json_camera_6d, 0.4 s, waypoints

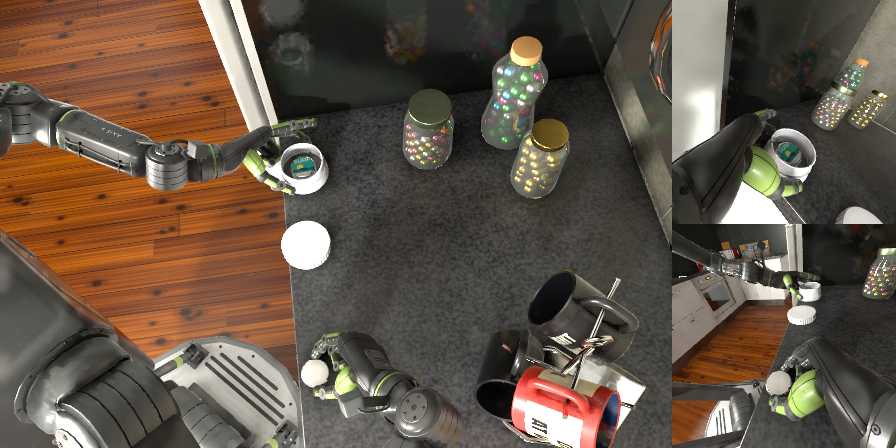R -26 221 931, -62 39 68, -7 -89 45, 25, tips 15 18 124, 15 72 126, 6 45 63, -10 42 56, -22 42 51. L -67 -97 1081, 84 46 28, -39 87 -30, 92, tips 15 -7 125, 25 -134 107, 6 -95 125, -10 -41 58, -21 -40 53. Camera 942, -9 -44 -90
{"right": {"position": [-0.026, 0.221, 0.931], "rotation": [-0.783, -0.226, -0.580, -0.073, -0.892, 0.446], "gripper": 0.025, "thumb": [0.015, 0.018, 0.124], "index": [0.015, 0.072, 0.126], "middle": [0.006, 0.045, 0.063], "ring": [-0.010, 0.042, 0.056], "little": [-0.022, 0.042, 0.051]}, "left": {"position": [-0.067, -0.097, 1.081], "rotation": [0.381, -0.141, -0.914, -0.385, 0.874, -0.295], "gripper": 0.092, "thumb": [0.015, -0.007, 0.125], "index": [0.025, -0.134, 0.107], "middle": [0.006, -0.095, 0.125], "ring": [-0.010, -0.041, 0.058], "little": [-0.021, -0.040, 0.053]}}

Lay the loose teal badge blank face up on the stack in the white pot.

{"right": {"position": [0.001, 0.182, 0.932], "rotation": [-0.922, -0.039, -0.385, -0.146, -0.886, 0.440], "gripper": 0.015, "thumb": [0.015, 0.026, 0.124], "index": [0.016, 0.065, 0.125], "middle": [0.006, 0.044, 0.066], "ring": [-0.010, 0.042, 0.059], "little": [-0.021, 0.041, 0.053]}, "left": {"position": [-0.067, -0.097, 1.082], "rotation": [0.381, -0.141, -0.914, -0.385, 0.874, -0.295], "gripper": 0.077, "thumb": [0.015, -0.024, 0.124], "index": [0.025, -0.134, 0.107], "middle": [0.006, -0.078, 0.124], "ring": [-0.010, -0.041, 0.059], "little": [-0.021, -0.040, 0.054]}}
